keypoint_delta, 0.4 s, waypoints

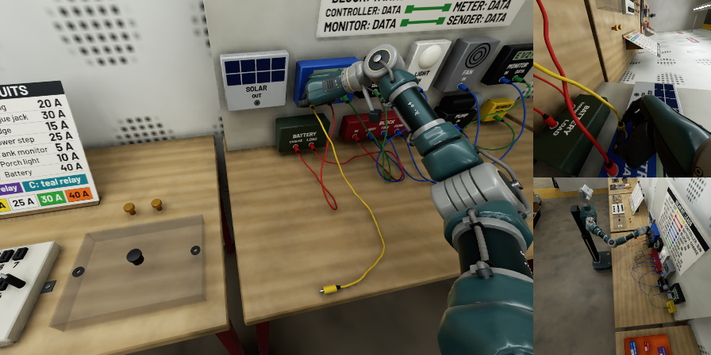R 127 331 636, -17 68 71, -97 0 -23, 3, tips 18 34 106, 19 58 108, 6 46 62, -11 43 55, -22 42 50. Base. Head -12 45. Camera 517, 0 71 71, 100 0 0

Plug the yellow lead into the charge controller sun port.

R498499508497499499505499501t501514492i502486491m500500500r500500500l501500500 B500500500
